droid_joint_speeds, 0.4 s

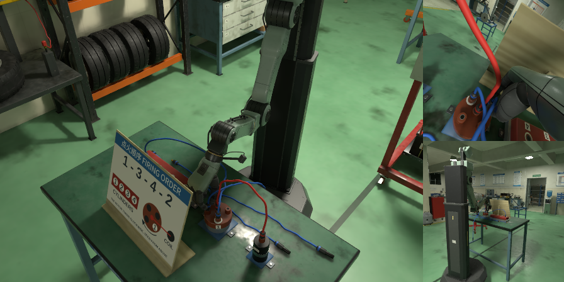R joints 2 22 95 -6 -80 21, 722 -11 920, 5 13 -99, 93 -36 0, 4, tips 20 39 148, 21 71 149, 8 52 86, -13 48 76. Torso joints 673. Base. Camera 1470 389 1920, -68 -35 -64, -45 90 -1

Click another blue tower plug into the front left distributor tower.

[0.00, 0.00, -0.01, 0.00, 0.00, 0.00, 1.00, 0.005, 0.049, -0.019, 0.008, -0.046, -0.021, -0.001, 0.001, -0.015, 0.000, 0.003, -0.012, 0.000, 0.000, 0.000, 0.000]
